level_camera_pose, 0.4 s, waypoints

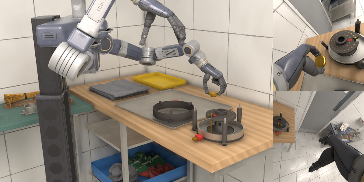R 70 156 1062, 0 100 0, 100 0 -4, 96, tips 15 -12 123, 21 106 124, 4 106 125, -13 107 122, -28 104 102. L 351 490 1599, 0 100 0, -92 0 38, 46, tips 15 -16 124, 24 -76 125, 6 -77 125, -10 -43 56, -22 -42 51. Base. Camera 647, -1 28 96, 100 4 0
R518539516500600500600500496096t500500500i500500500m500500500r500500500l500500500 L588622650500600500408500538046t500500500i500500500m500500500r500500500l500500500 B500500500

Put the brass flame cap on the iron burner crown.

R518539515 L588622626500600500408500538031t501486498i499506499m500507498l501501501
